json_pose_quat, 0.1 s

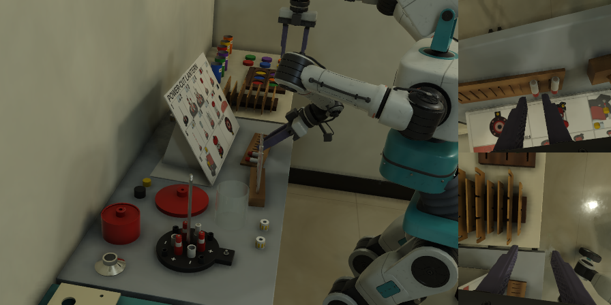R 590 -303 239, 0 0 -100, -96 -27 0, 58. L 507 64 52, 71 20 -68, -27 96 0, 27. Base. Camera -83 1420 819, 41 -78 -48, -87 -50 7
{"right": {"position": [0.590, -0.303, 0.239], "rotation": [0.001, -0.796, 0.605, 0.000], "gripper": 0.058}, "left": {"position": [0.507, 0.064, 0.052], "rotation": [0.396, -0.126, 0.908, 0.057], "gripper": 0.027}, "base": [0.000, 0.000, 0.000]}

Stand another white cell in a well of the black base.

{"left": {"position": [0.507, 0.065, 0.050], "rotation": [0.395, -0.125, 0.908, 0.055]}}
